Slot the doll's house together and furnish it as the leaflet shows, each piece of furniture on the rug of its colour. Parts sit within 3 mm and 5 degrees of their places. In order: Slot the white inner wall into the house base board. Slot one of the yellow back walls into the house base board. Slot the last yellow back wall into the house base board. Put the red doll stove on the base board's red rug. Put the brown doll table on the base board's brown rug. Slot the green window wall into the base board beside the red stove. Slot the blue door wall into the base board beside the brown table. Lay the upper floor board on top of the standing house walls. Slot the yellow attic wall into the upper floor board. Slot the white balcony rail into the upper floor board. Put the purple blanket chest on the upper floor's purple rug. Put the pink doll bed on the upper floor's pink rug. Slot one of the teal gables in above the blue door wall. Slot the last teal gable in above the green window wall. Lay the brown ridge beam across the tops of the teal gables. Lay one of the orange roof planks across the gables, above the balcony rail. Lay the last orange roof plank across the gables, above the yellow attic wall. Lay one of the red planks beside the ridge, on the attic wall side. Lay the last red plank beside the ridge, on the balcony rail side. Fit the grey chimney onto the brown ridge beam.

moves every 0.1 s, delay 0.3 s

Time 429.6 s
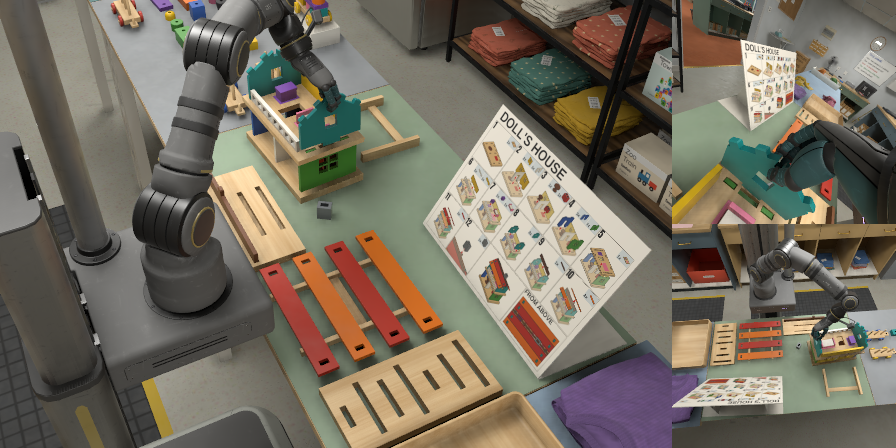C545 R498718559520597513553500415006t513529605i520548605m506547605e456653500

hold
R501500499
R501501499500500501500
R501503499
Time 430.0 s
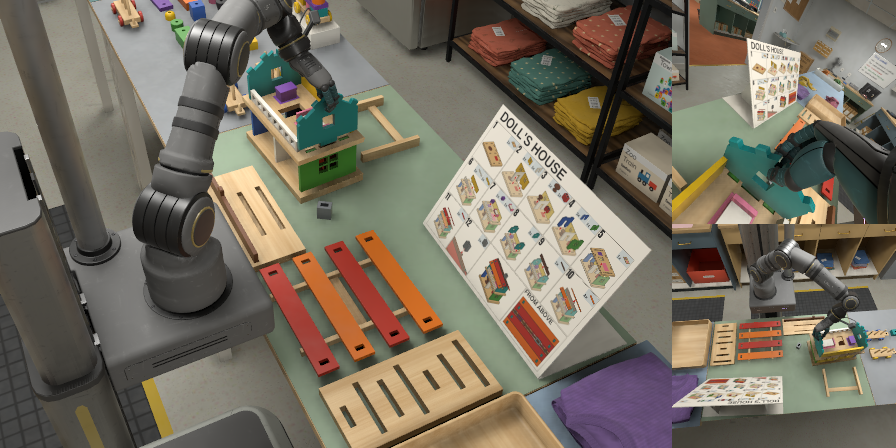C545 R497719560519597514555501416006t513529605i520548605m506547605e456653500

R500504499
R500504499
hold
hold
hold
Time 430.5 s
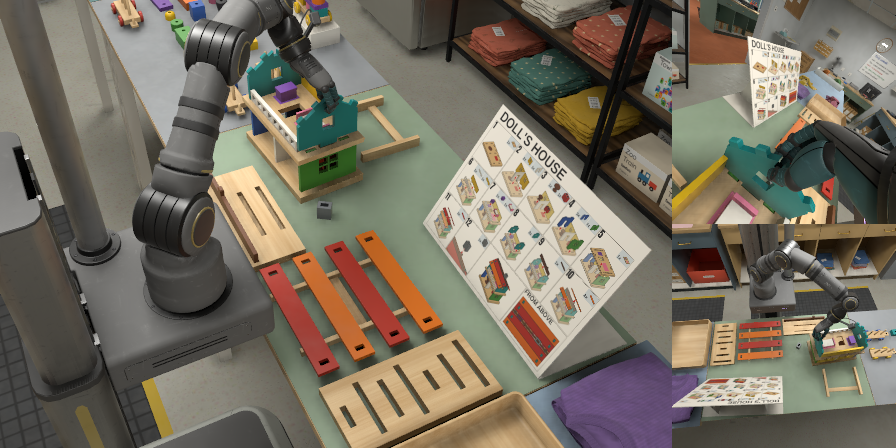C545 R497721560518597513555501416006t513529605i520548605m506547605e456654500

R501499499
hold
R501500499
R501502499
R501504499
R501505499
R501504498t500506498i500499500
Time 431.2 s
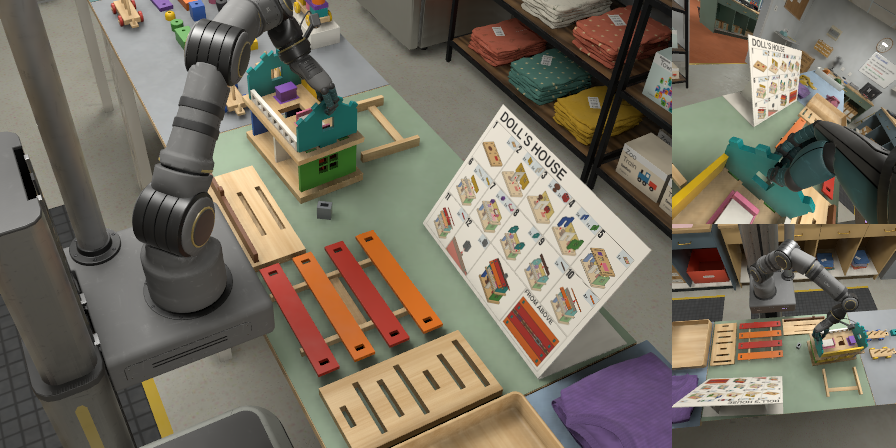C545 R497721560518597513555501416006t513529605i520548605m506547605e456654500

hold
hold
R501500499
hold
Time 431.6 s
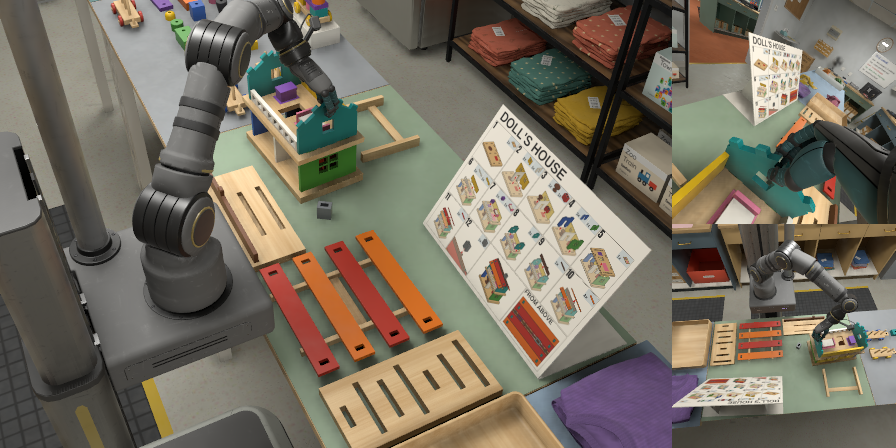C545 R497723560518597513555501416005t513529605i520548605m506547605e456654501

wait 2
Rt500504499
Rt500501500i500499500m500499500
Rt500499500i500501500m500501500
Rt500499500i500502500m500502500
Rt500498500i500503500m500502500
Rt500498500i500503500m500503500
Rt500496500i500504500m500504500
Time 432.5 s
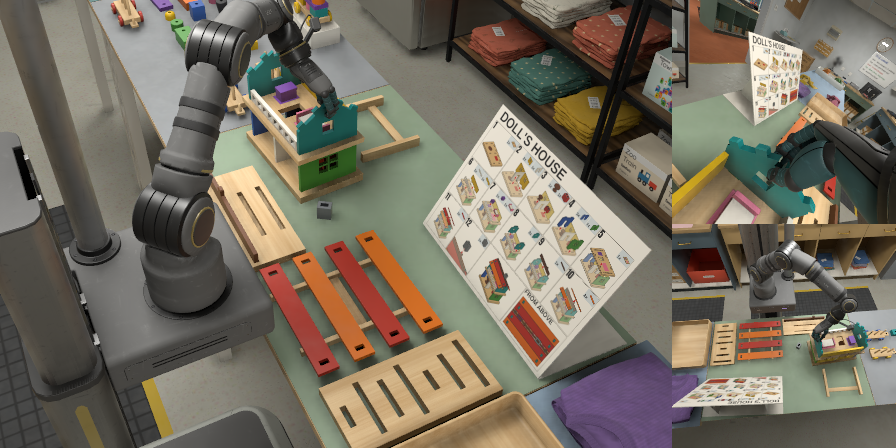C545 R497723560518597513555501416007t514528605i521548606m506547605e456654501

Rt500498500m500505500
hold
hold
Rt499500500i499501500
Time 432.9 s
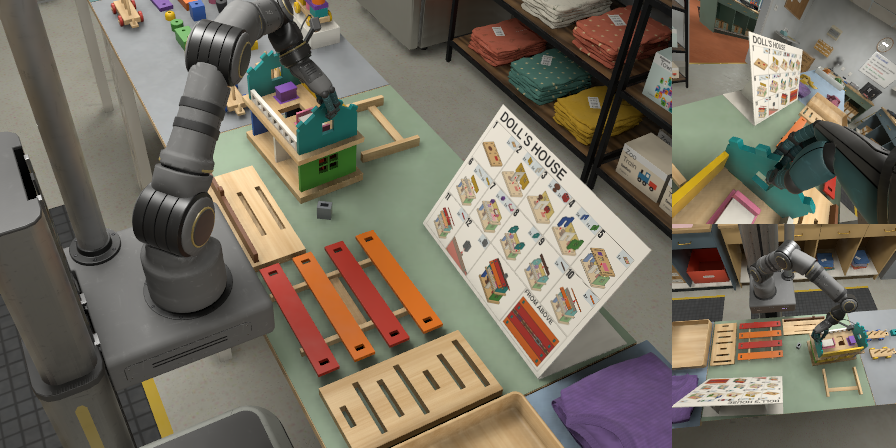C545 R497723560518597513555501416014t513525605i521552605m506551605e457654501

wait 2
R500488499500499500500
R499477499500497500500
R496470496500488500500
R493472493500478500500
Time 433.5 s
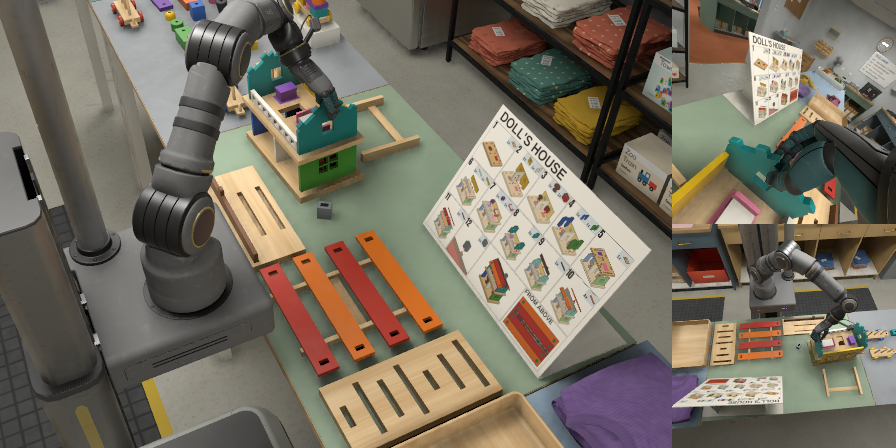C545 R497723560518597513555501416017t513525605i520554605m506554605e457654501

R490478491500469500500
R488486490500464500500
R487493490500461500500
R487497489500460500500
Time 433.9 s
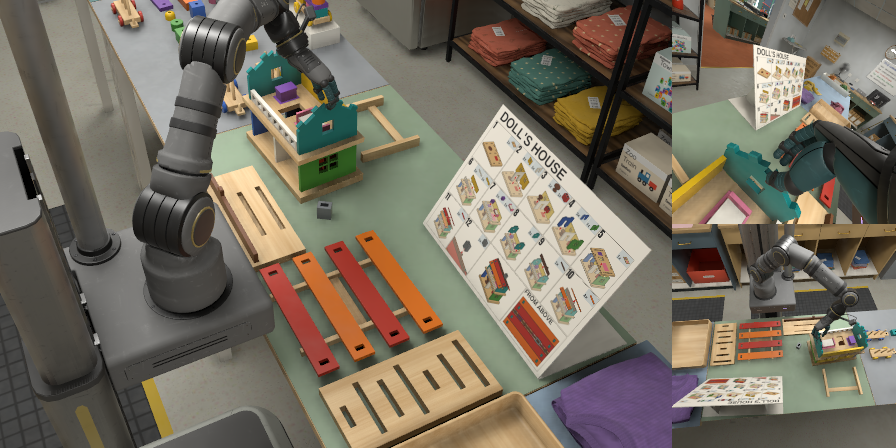C545 R496715559516597516567502425017t512525605i520554605m506554605e453647493

R486499489500460500500
R486501489500460500500
R486502489500460500500
R487503489500460500500
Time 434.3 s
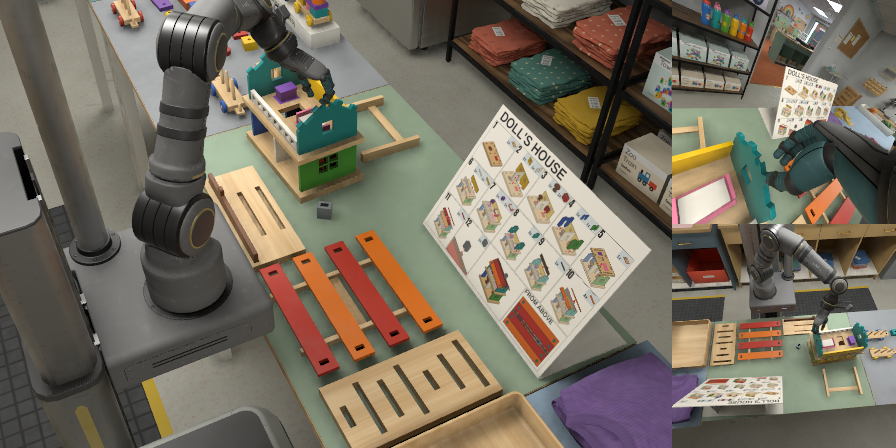C545 R492712557509597521589502455017t512525605i520554605m506554605e450641483

R487504490500460500500
R487505490501460500500
R487505491501459500500
R487505491501459500500
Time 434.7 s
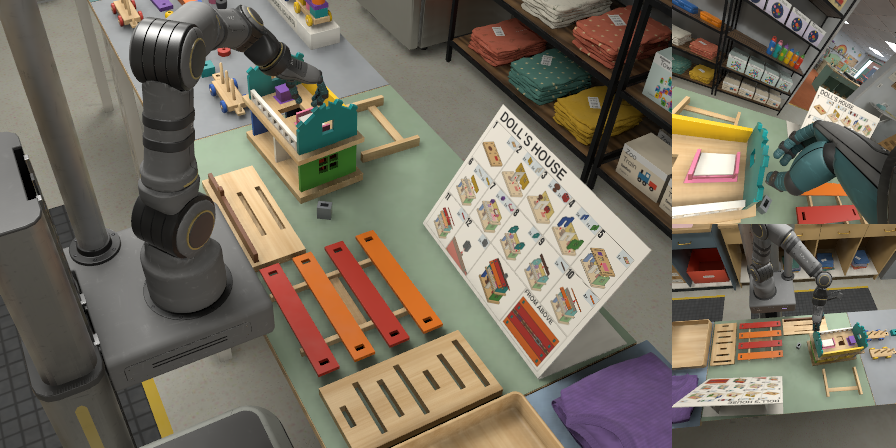C545 R486713553498597522600501504017t512525605i520554605m506554605e443636467

R488504491500460500500
R488504491500460500500
R488504491500460499500
R488505492501459500500
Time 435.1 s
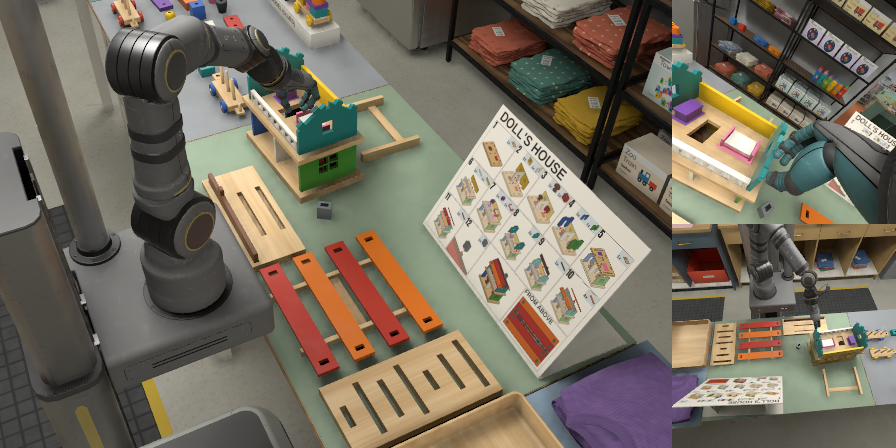C545 R481715550487597519588502548017t512525605i520554605m506554605e439635460

R488505492501459500500
R487504493501459500500
R486504493501459500500
R486503493502459500500
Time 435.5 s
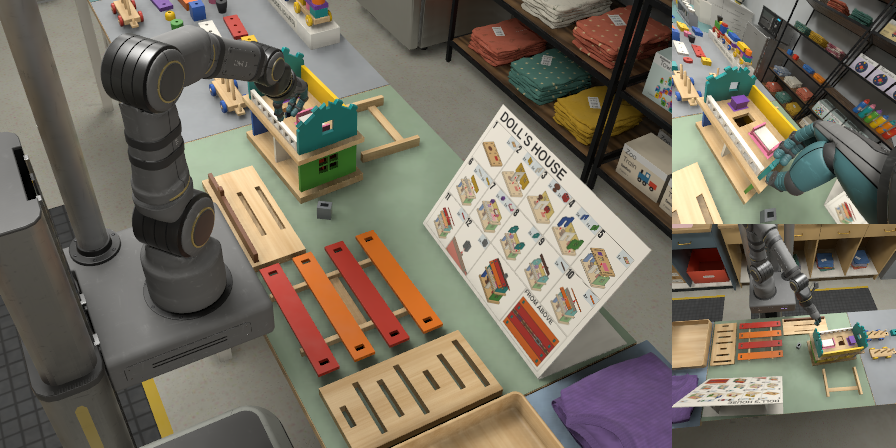C545 R477717547481597512563503577017t512525605i520554605m506554605e440635457

R486504493502459500500
R486504492501459500500
R486505492501459500500
R486505492500459500500
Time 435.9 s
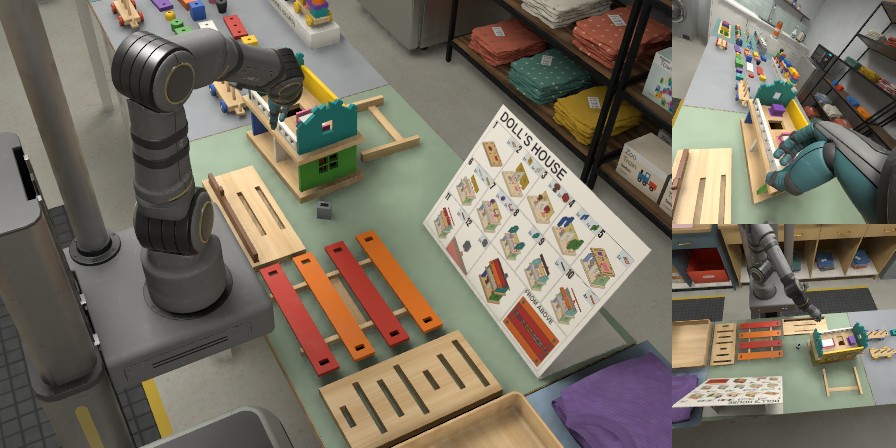C545 R471718544477597502517502598017t512525605i520554605m506554605e444635460

R486505492500459501500
R485505492500459501500
R485505491500459501500
R485506491500460500500
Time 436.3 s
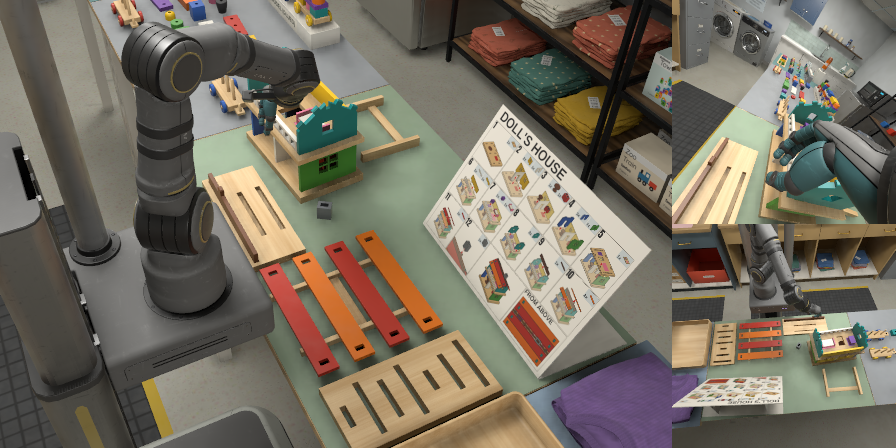C545 R467720541478597492472501596017t512525605i520554605m506554605e445636468

R485506491500460500500
R485506491500460500500
R485507491499460501500
R485509491499460501500
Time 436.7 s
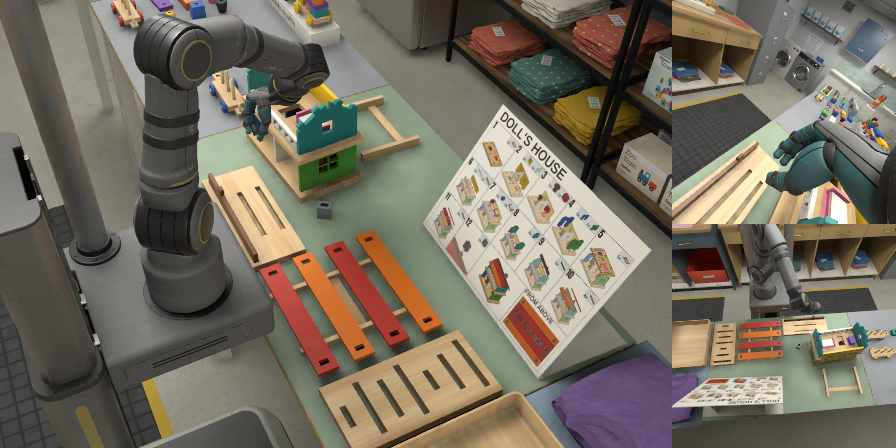C545 R462722538484597483433501574017t512525605i520554605m506554605e447638477

R484512491499460501500
R484515491500460500500
R484520490500460500500e494510523
R484526490500460500500
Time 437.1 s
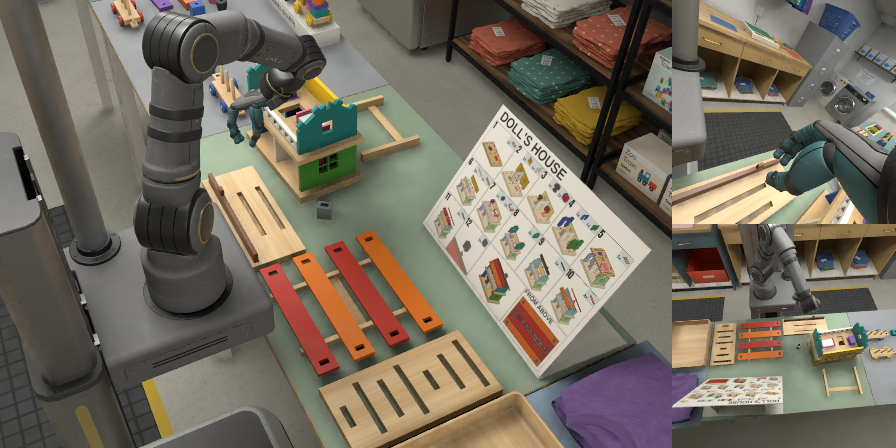C545 R457724535492597477407501537017t512525605i520554605m506554605e448641484

R485537490500460500500
R485549491500461500500
R488559492500468501500
R491564493500476501500
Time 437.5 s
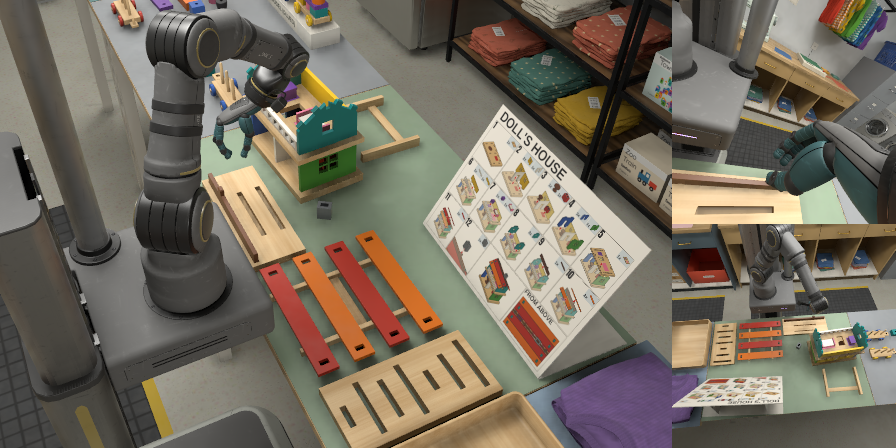C545 R452731532503597476400501493017t512525605i520554605m506554605e446644491

R495557495500485500500
R498544497e498522523
R500527498
hold
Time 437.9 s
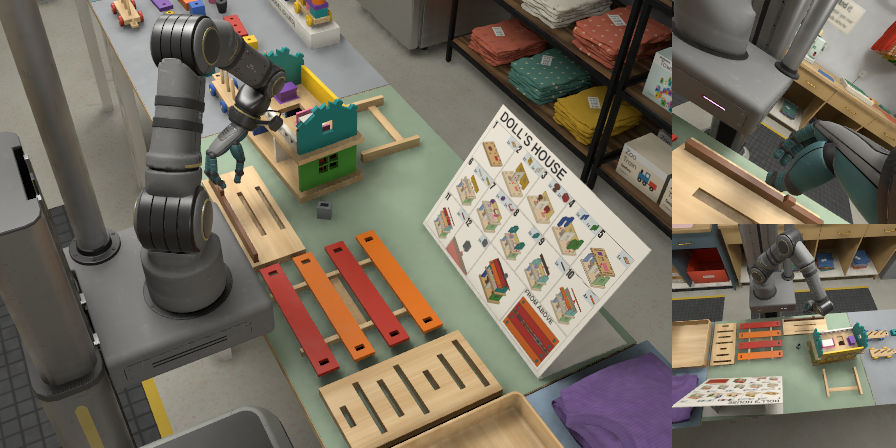C545 R448748530510597478408500461017t512525605i520554605m506554605e445650500

hold
hold
hold
R500499500
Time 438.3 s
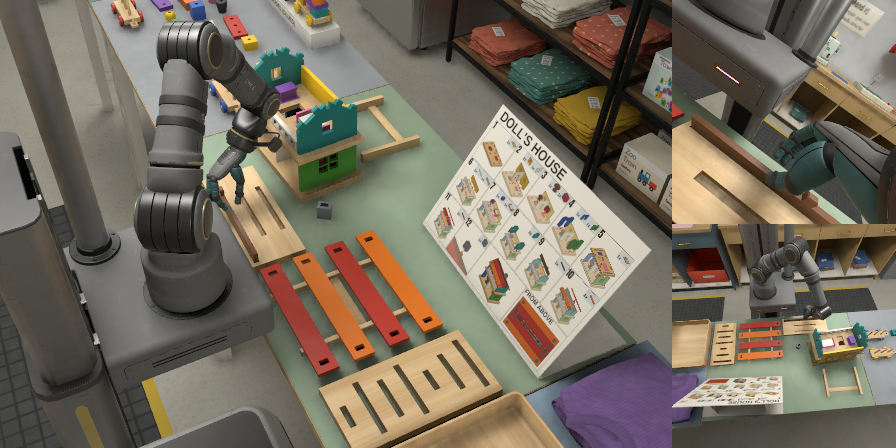C545 R448759530512597479411501455017t512525605i520554605m506554605e445656506

hold
R500503500
R500510500
R500517500
R500519500
R500516499
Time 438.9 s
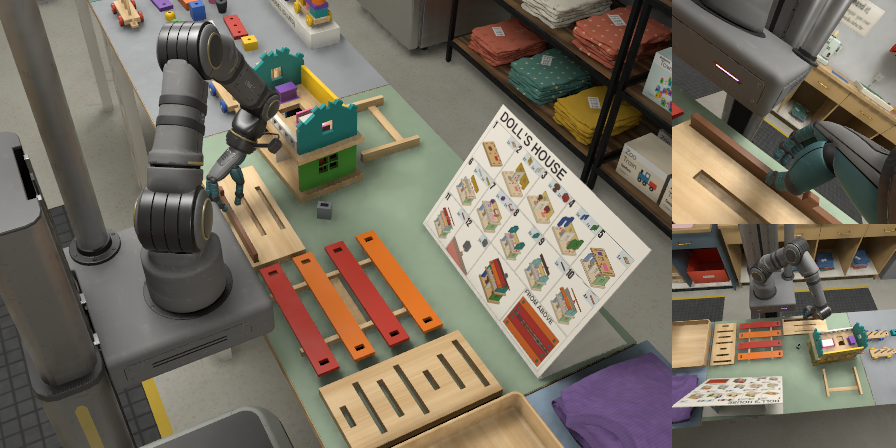C545 R447760530512597479411501455017t512525605i520554605m506554605e445657506

R501510499
hold
hold
Rt500506500i500495500m499495500
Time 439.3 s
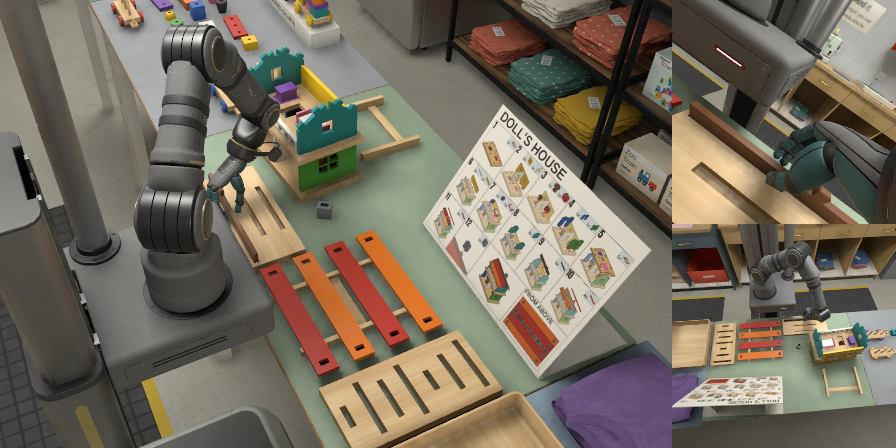C545 R447766530512597478411501455017t512525605i520554605m506554605e446660509

hold
Rt500506500i500494500m500495500
Rt500506500i500494500m500495500
Rt500501500i500494500m500495500
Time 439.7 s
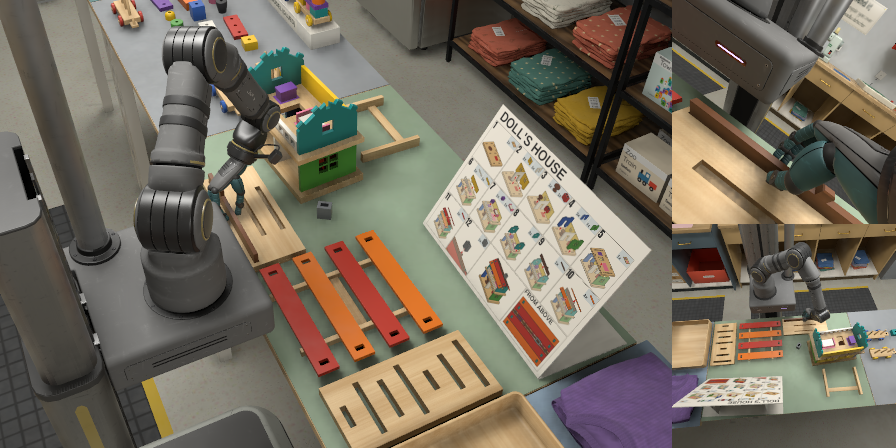C545 R447766530512597479411501455013t512527605i520552606m505552605e446660509

Rt500504499i500498499m500499499
Rt501508497i499498498m500498498
hold
Rt501509498i499496499m500496499
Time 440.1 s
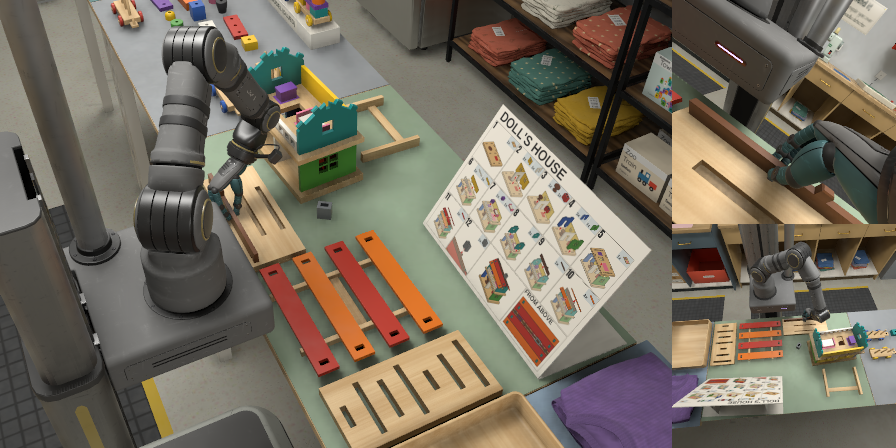C545 R447766530512597479411501455006t512529605i520547606m505548606e446660509

hold
hold
hold
hold
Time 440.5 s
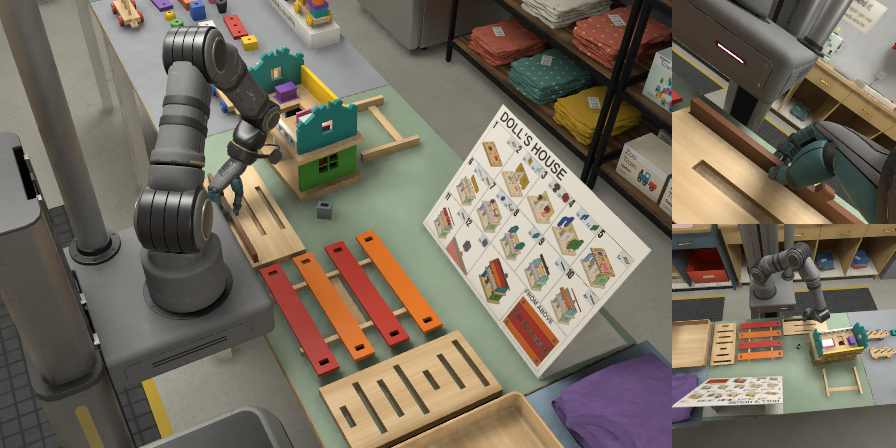C545 R447766530512597479411501455005t513531605i520549606m506549606e446660509

R500491499
R500481499
R501467500500501500500
R501454500
R502440501500503499500e493471470
